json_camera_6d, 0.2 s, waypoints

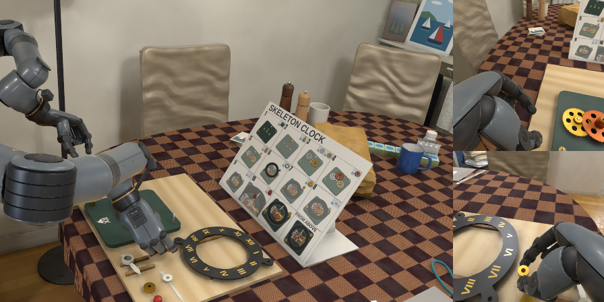R -137 219 1075, 33 63 71, 42 57 -70, 2, tips 16 34 123, 25 61 124, 6 44 65, -13 41 59. L -385 2 1216, 35 93 13, -38 27 -88, 13, tips 16 -26 123, 25 -67 125, 6 -43 74, -13 -40 67. Base. Camera 736, 11 -89 -44
{"right": {"position": [-0.137, 0.219, 1.075], "rotation": [0.845, -0.528, 0.079, 0.423, 0.570, -0.704], "gripper": 0.002, "thumb": [0.016, 0.034, 0.123], "index": [0.025, 0.061, 0.124], "middle": [0.006, 0.044, 0.065], "ring": [-0.013, 0.041, 0.059]}, "left": {"position": [-0.385, 0.002, 1.216], "rotation": [0.854, -0.262, -0.449, -0.381, 0.272, -0.884], "gripper": 0.013, "thumb": [0.016, -0.026, 0.123], "index": [0.025, -0.067, 0.125], "middle": [0.006, -0.043, 0.074], "ring": [-0.013, -0.040, 0.067]}, "base": [0.000, 0.000, 0.000]}

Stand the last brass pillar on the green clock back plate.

{"right": {"position": [-0.136, 0.188, 1.102], "rotation": [0.800, -0.577, 0.165, 0.531, 0.553, -0.642], "gripper": 0.000, "thumb": [0.018, 0.040, 0.122], "index": [0.025, 0.055, 0.123], "middle": [0.006, 0.044, 0.066], "ring": [-0.013, 0.042, 0.059]}, "left": {"position": [-0.385, 0.002, 1.216], "rotation": [0.854, -0.262, -0.449, -0.381, 0.271, -0.884], "gripper": 0.014, "thumb": [0.016, -0.026, 0.123], "index": [0.025, -0.067, 0.125], "middle": [0.006, -0.043, 0.075], "ring": [-0.013, -0.040, 0.067]}, "base": [0.000, 0.000, 0.000]}
